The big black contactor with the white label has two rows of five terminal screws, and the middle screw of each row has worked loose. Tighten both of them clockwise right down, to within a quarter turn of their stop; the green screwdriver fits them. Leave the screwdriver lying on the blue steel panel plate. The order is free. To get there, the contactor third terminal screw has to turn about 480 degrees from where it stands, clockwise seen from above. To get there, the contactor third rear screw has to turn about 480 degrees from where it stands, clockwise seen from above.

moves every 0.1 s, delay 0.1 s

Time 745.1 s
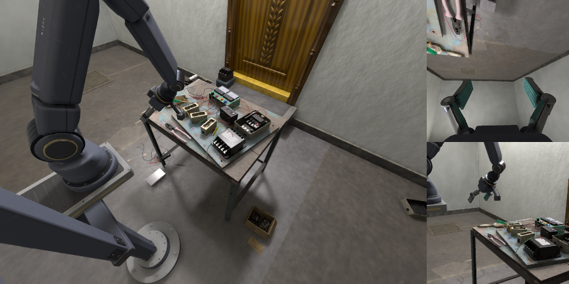C550 R436611383438575523463498407096e451502342

hold
R500501504502496498500
R499504511506489494500
R498507520511480489500
R498509528515472483500
R498511534518467480500
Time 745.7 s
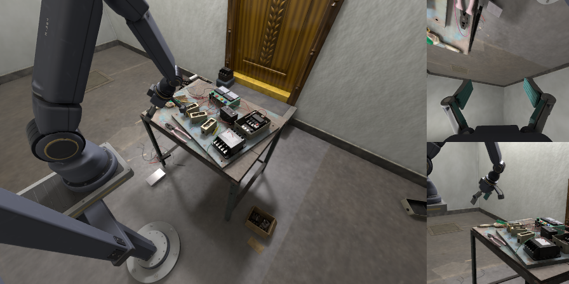C550 R435614390443580519485512402096e450503345

R497512537519464480500
R497512537518462480500
R498511537517462480500
R498511537516462480500
R498511537515461480460
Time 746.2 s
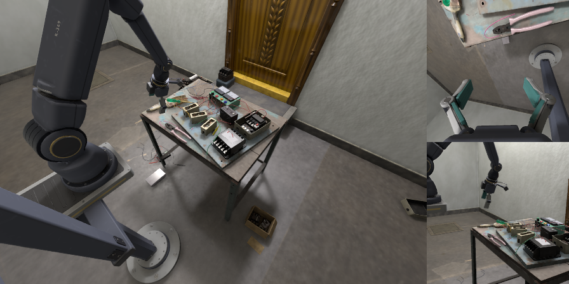C550 R434620410464592515559534427096e445508356

R498511537514460480460
R498511537513460480460
R498511537512460480500
R498511537511460480500
R498511537509460479460
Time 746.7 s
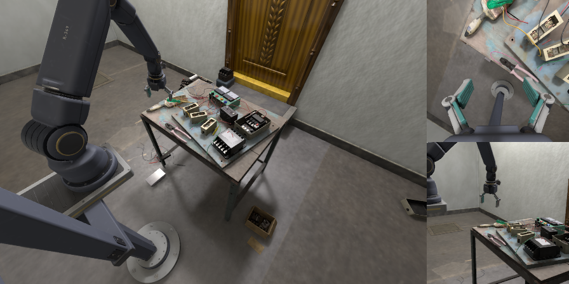C550 R433626431488597520599512500092e437515368

R498511537508460479460
R498511537508460478462
R498512536507460477500
R498513538506461477500
R498516539506461477500
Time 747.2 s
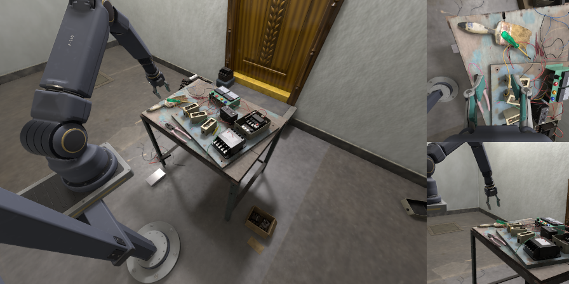C550 R431633451508594532567471568048e427525379

R498523537505466479500
R498533535504473482500
R499539532503481486500
R499541527502487490500
R500535521501491493500
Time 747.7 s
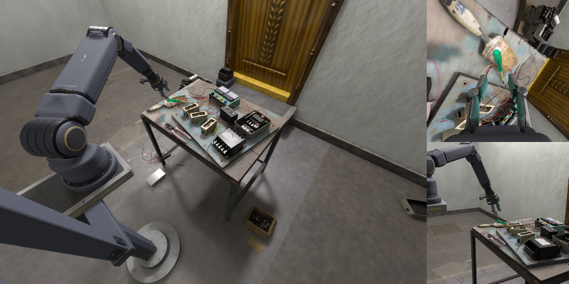C550 R430649471518587545511452587042e419547388

R500525514501494496500
R501514507501497498500
R502506502
hold
hold
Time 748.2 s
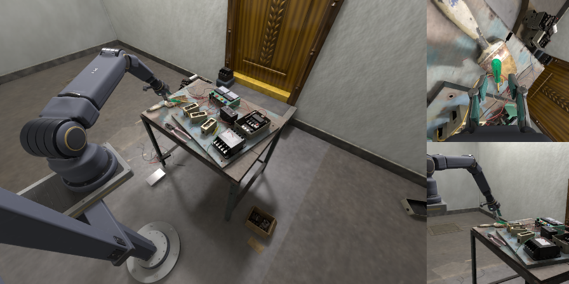C550 R429658476519586548500451587042e419562391

R501500500
hold
hold
R500501500
R499507503500501498500
R499514506500502496500
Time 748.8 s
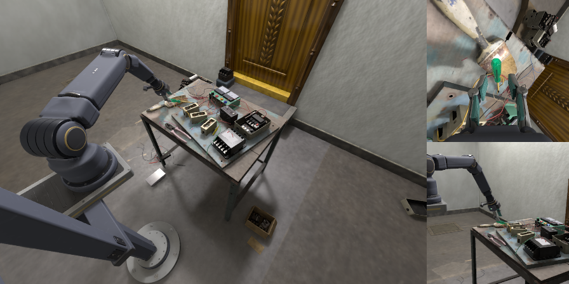C550 R430658477519586548501451587042e419563391

R501516507500502496500
R502514508
R502513508
R504511506
R503507503500500500500
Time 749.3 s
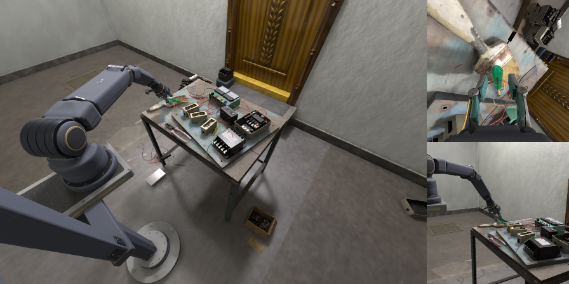C550 R430666480524585547501451587042e417577391

hold
hold
R500501500500500500460
R500501500500500500460
R500501500500500500460
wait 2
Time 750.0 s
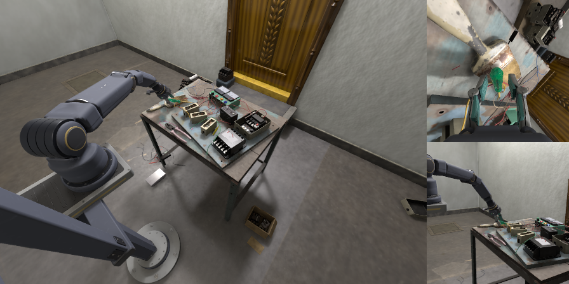C550 R431667481524585547501452588042e418581390

R500500501501500500460
hold
R500499500500500500500
R500500500
hold
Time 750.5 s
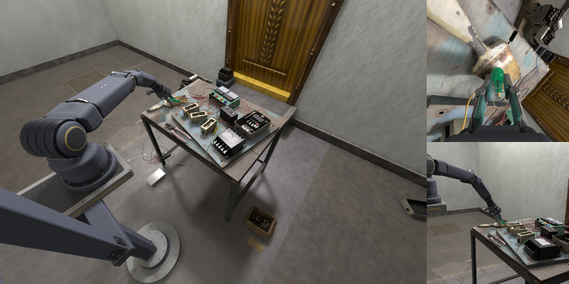C550 R431667481524585547501451587022e418581390

hold
hold
hold
hold
R500490501499500501500
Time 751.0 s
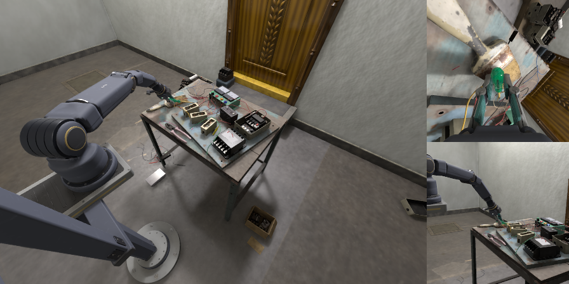C550 R431667481524585547501451587021e418581390

R501479502498501503500
R503466504496502505500
R503456505494502507500
R504450505494502508500
R506449503494502509500
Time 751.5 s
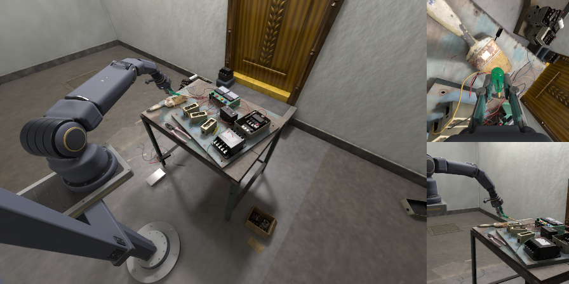C550 R432651483518590541507458590021e422573391

R509450497493503513500
R512452489492504517500
R517460480491504520500
R522467473491504522500
R525473467493504524500
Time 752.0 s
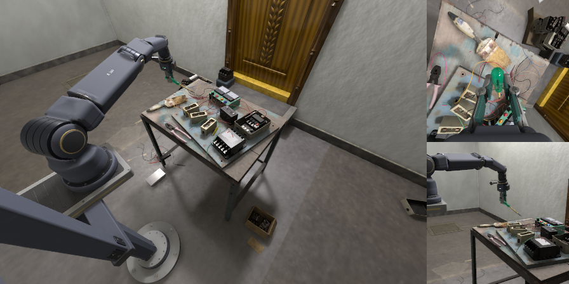C550 R439626477492596527523475594021e432561389

R527477463495505525500
R529480461497505524500
R530483460499504523500
R530486459501504522500
R530489458502505522500
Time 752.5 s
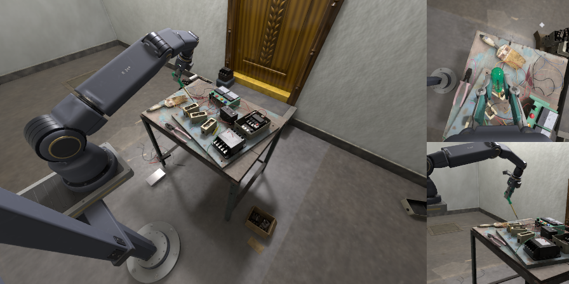C550 R454614457453585525538494592021e460548375

R529492457504505521500
R529495456505505519500
R527497456506505518500
R526499456507505518500
R525505456508506518500
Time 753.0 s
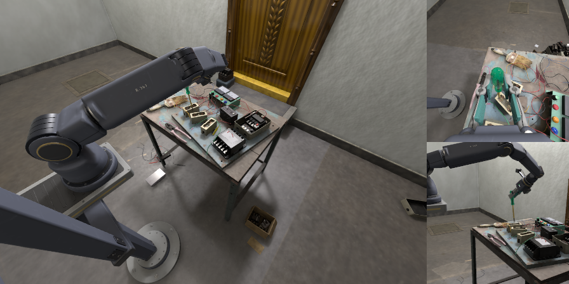C550 R469610434429559538548500588021e483548350

R524511457509506517500
R522521460509505515500
R519529465509505513500
R515535471508505511500
R512536476507504510500
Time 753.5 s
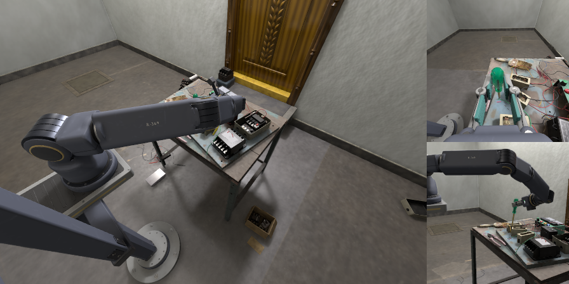C550 R481621412421529554557500582021e494564326

R509529483505503507500
R506519489503502504500
R502509495
hold
R500500500500500500500
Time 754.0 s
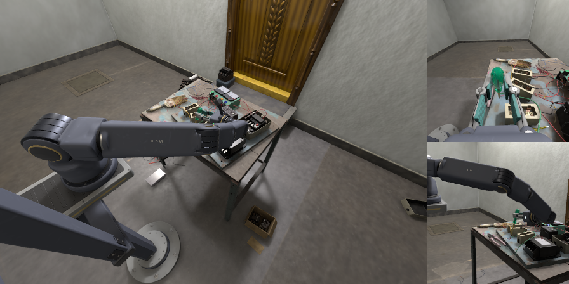C550 R485632405421518559560500580021e494580320

hold
R500501500
R500506500499500499500
R500511500498500497500
R500508500495500493500
R500503500491500488500
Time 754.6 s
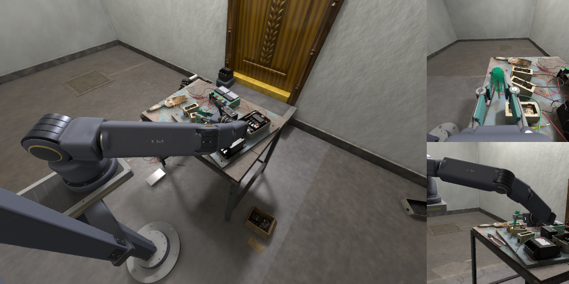C550 R485634405422520559560500580021e494581321

R501503499488500484500
R501504498487500483500
R501504498487500483500
R501502499488500484500
R501502499488500484500
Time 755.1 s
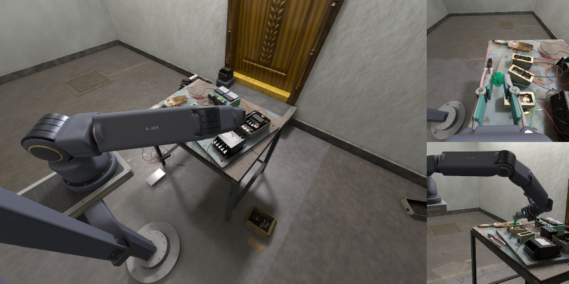C550 R485634405430548553560500580021e495564322

R501503499487500483500
R501504499487500482500
R501504499487500482500
R500505499487500483500
R499504500488500484500
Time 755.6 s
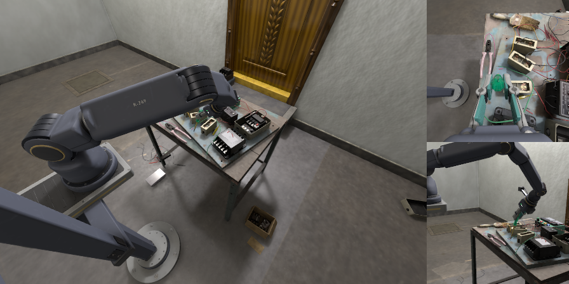C550 R485633405446574540560500580021e491545329

R499504500489500484500
R500504500489500485500
R500504499492500488500
R500504499494500492500
hold
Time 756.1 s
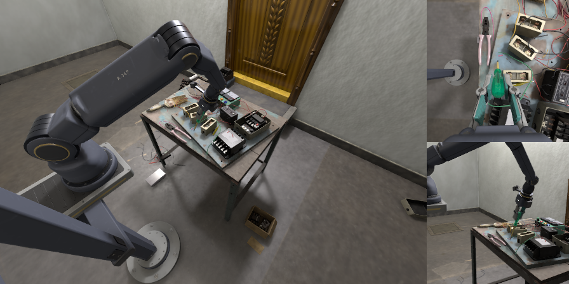C550 R485634405466591525560500580020e482532340

hold
R499503500499500498500
hold
R500502499499500498500
R501494497498502497500
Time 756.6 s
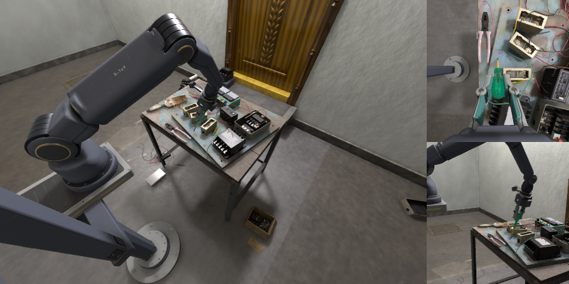C550 R485634405469592523560500580020e480531341

R501483495497504497500
R501468493496506496500
R504459489495508495500
R510461479493510495500
R517469469492512494500
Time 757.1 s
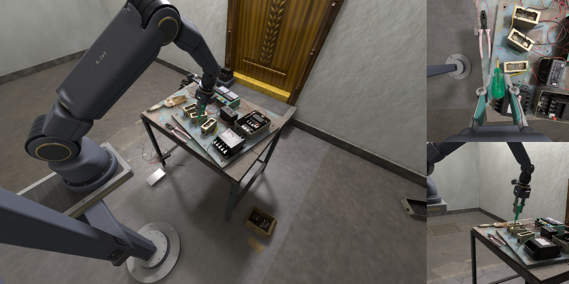C550 R486621402478595520567500574020e473519339

R523481461491513493500
R527490458491514492500
R529496459492513493500
R527499462492512493500
R521500471494509495500
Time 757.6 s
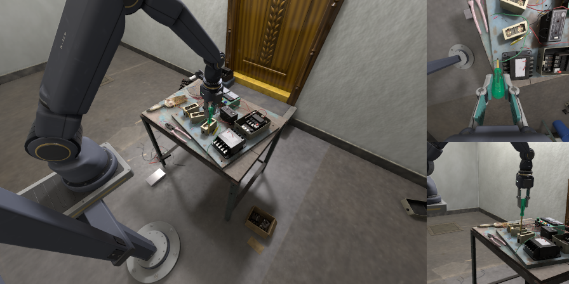C550 R498611381494599509583500555020e464507333

R513500482496505497500
R507500491498503498500
R502500498499501499500
R500500500
hold
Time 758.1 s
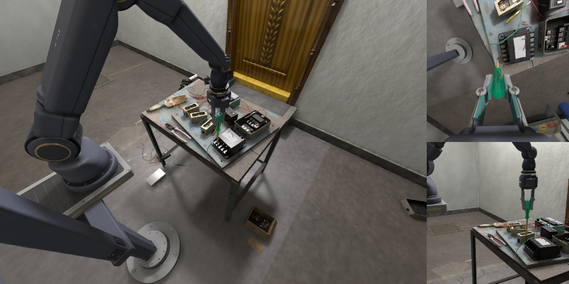C550 R505611372500600502588499547020e463506332

hold
hold
R502500505500506500500
R504500510499513500500
R507500514499520500500
R509502516500525499500
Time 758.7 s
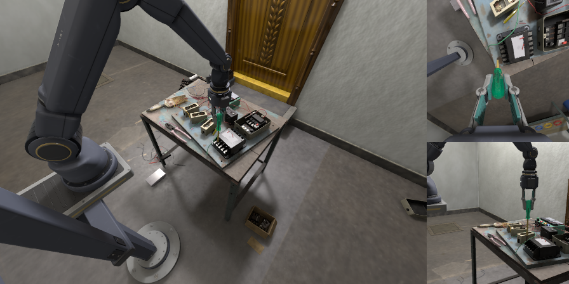C550 R506611374500600502592499538020e463507335

R507507514500526499500
R504513509500525500500
R502514505501521500500
R500512502501517500500
R500508500500512500500
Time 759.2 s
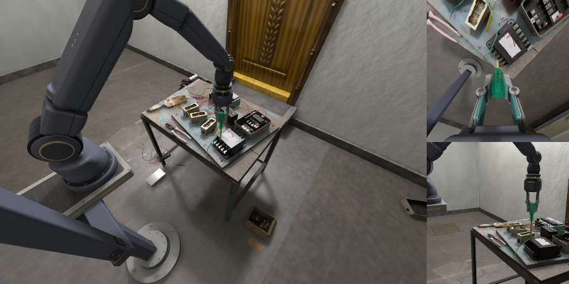C550 R509616380501600501600499494020e464512342

R500505500500507500500
hold
hold
R500500500
hold
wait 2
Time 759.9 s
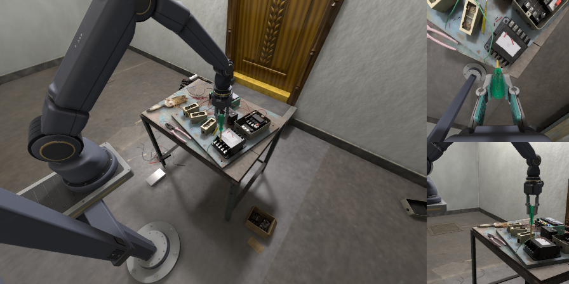C550 R509619380501600501598499481020e465513344

hold
R500501499
R501502498
R501503499
R500503500
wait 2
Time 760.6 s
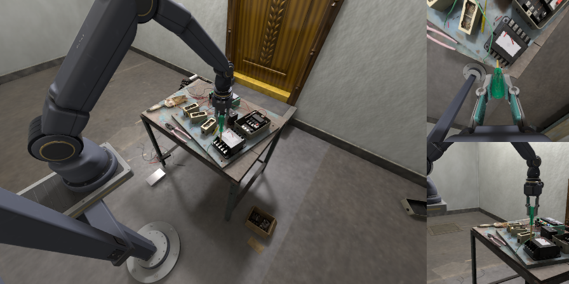C550 R509620380501600501598499481020e465513344

hold
R500501500
R501502500
R501503500
R500504500
R500504500
R500504500
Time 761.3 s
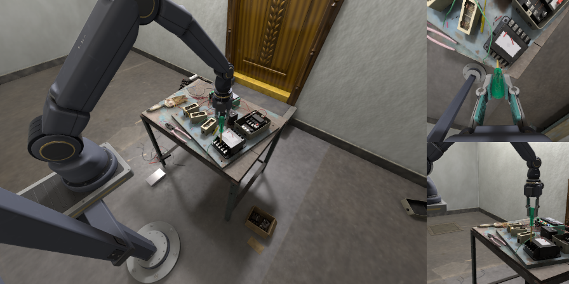C550 R509621380501600502598499481020e466514344

hold
hold
R499502499500510500500
R499502499500520500500
R499502500499529500500
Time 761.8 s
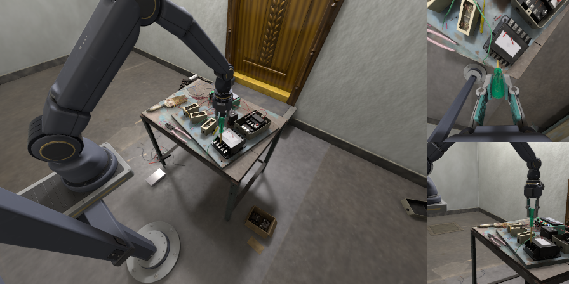C550 R509622380501600502597499476020e466514345

R500502500499537500500
R500502500500544500500
R499502499500548500500
R499502500499550500500
R499502500499550500500
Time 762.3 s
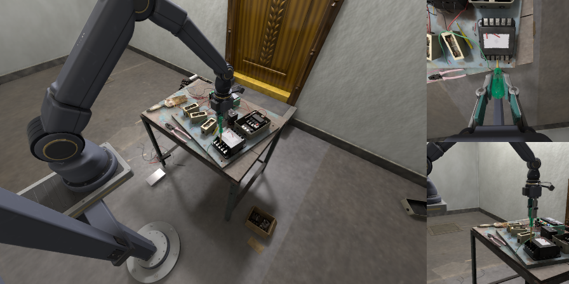C550 R509622380502600500557499418020e462515350

R499502500500551500500
R499502499500551500500
R500502500500550500500
R500502500499550500500
R499502500499550500500
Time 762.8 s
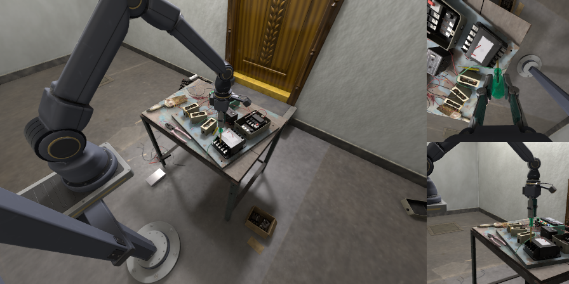C550 R509622380501600499467500406020e457516358

R499502500500550500500
R499502500500551500500
R499502500500551500500
R499502500500550500500
R499502500500550500500
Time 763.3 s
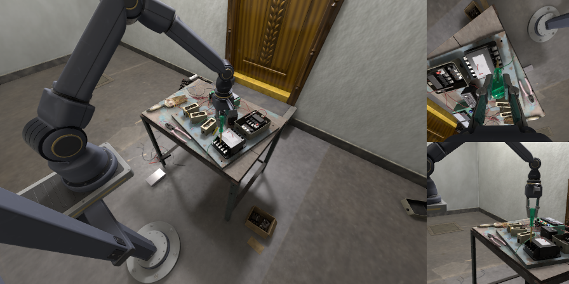C550 R509622380500600499404499471020e452520364

R499502501500550500500
R499502501500551501500
R500502501500551501500
R499502501500549500500
R499502501500545500500
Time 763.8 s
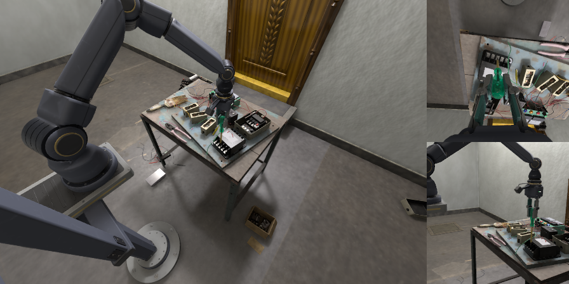C550 R509622380498600500421499561020e449524370

R499502501500539500500
R500502501500531500500e494509508
R499502501500523500500
R500502501500513500500
hold
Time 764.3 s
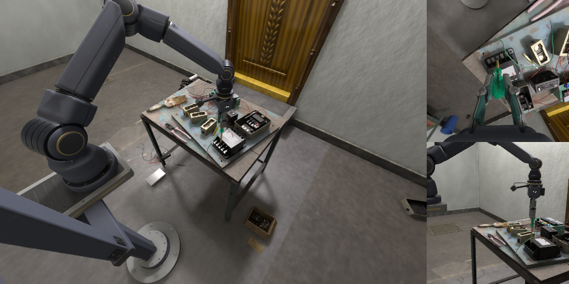C550 R509622380498600500475499597020e446528374

hold
R499502500
hold
R499501500500499500500
R500499501500495500500
